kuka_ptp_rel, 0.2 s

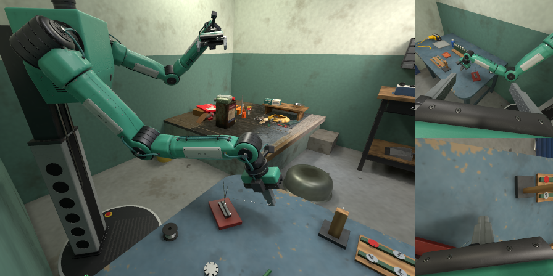R joints 34 -1 34 73 -13 -77 99, 704 -480 78, 40 -14 -91, 66 -65 39, 0. L joints 62 20 -29 89 -73 89 -46, 607 31 530, -20 -89 -41, -97 25 -7, 110. Torso joints 780. Camera 416 -930 527, 16 90 -41, 98 -18 0

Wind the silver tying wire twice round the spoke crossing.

R: PTP_REL {A1 -0.52, A2 1.33, A3 2.04, A4 0.79, A5 0.23, A6 -0.44, A7 0.60}
R: GRIP(0.5)
L: PTP_REL {A1 0.00, A2 0.00, A3 0.01, A4 -0.06, A5 0.01, A6 0.02, A7 -0.05}
